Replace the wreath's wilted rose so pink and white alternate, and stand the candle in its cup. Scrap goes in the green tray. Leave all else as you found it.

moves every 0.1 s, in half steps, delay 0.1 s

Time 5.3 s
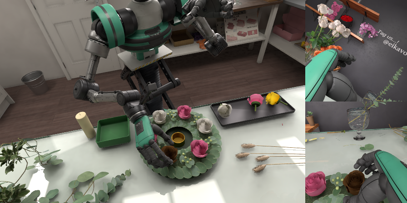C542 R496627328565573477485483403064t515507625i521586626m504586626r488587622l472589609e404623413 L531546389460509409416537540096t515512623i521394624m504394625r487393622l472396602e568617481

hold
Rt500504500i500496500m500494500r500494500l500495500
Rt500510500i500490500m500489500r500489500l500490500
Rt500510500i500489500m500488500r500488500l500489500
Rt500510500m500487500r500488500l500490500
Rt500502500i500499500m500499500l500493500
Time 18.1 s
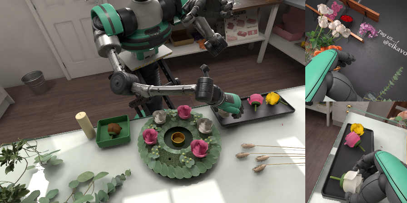C542 R554637380501593536600500499045t515515625i521576626m504575626r487573622l472574609e456608397 L531545389460509409416537540096t515512623i521394624m504394625r487393622l472396602e568617481

Rt504538487i499483495m501494497
R500488500t503534489i499480495m501490497
R500464500t503534489i499475494m500485496r500496500l500496500
R496434498498500500500t503533489i499474494
R489408491492498499500e492464475
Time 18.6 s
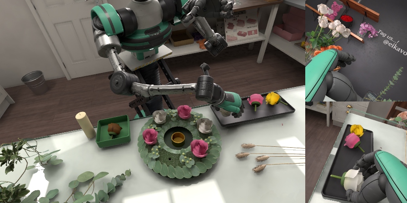C542 R554635380501593536600500499043t515521624i521578625m504578625r487573622l472575609e456607397 L532546389460509409416537540096t515512623i521394624m504394625r487393622l472396602e568617481

R471406480482496497500m501486497
R452420465472492494500
R441436454466490494500
R437446452462490494500
R437450454462490494500
